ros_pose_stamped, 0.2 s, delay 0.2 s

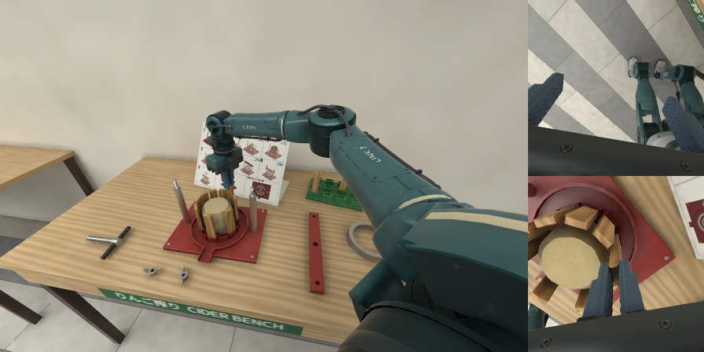R 597 -253 166, -1 0 -100, 28 -96 0, 9. L 364 327 391, -1 -1 -100, -15 -99 1, 110. Base. Head -35 34. Camera 102 -51 551, 68 -48 -56, -58 -82 0
right_pose: {position: {x: 0.5974, y: -0.2531, z: 0.1662}, orientation: {x: -0.990, y: -0.139, z: 0.003, w: 0.000}}
right_gripper: {position: 0.0089}
left_pose: {position: {x: 0.3636, y: 0.3266, z: 0.3913}, orientation: {x: 0.997, y: -0.074, z: -0.004, w: 0.004}}
left_gripper: {position: 0.1100}
base: {forward: 0.0000, left: 0.0000, turn_left: 0.000}
head: {pan: -0.613, tilt: 0.594}

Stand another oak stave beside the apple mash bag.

right_pose: {position: {x: 0.5974, y: -0.2532, z: 0.1644}, orientation: {x: -0.991, y: -0.135, z: 0.001, w: 0.001}}
right_gripper: {position: 0.0000}
left_pose: {position: {x: 0.3634, y: 0.3266, z: 0.3914}, orientation: {x: 0.997, y: -0.074, z: -0.003, w: 0.004}}
base: {forward: 0.0000, left: 0.0001, turn_left: 0.000}
